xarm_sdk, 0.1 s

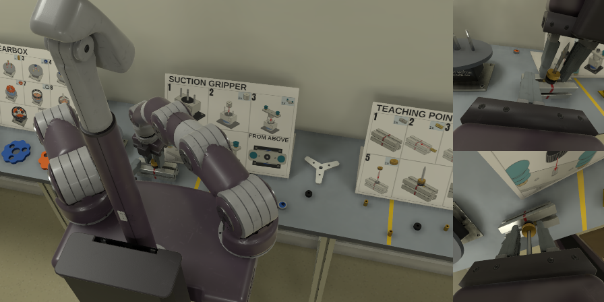R 418 199 71, 0 -1 -100, -22 -98 0, 36. L 399 255 61, 96 -17 -23, -18 -98 -1, 0. Base. Camera -501 -326 1417, 59 18 -79, 24 -97 -5
right.set_servo_cartesian([417.6, 198.6, 71.4, 179.7, -0.2, -12.8])
right.set_gripper_position(329)
left.set_servo_cartesian([398.7, 255.5, 61.2, -176.6, -76.7, -13.8])
left.set_gripper_position(0)
base.move(0.0, 0.0, 0.0)

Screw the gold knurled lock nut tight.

right.set_servo_cartesian([418.5, 199.1, 71.0, 179.6, 0.3, 15.7])
left.set_servo_cartesian([398.2, 254.5, 53.7, -177.4, -74.9, -13.0])
left.set_gripper_position(3)
base.move(0.1, -0.2, 0.0)
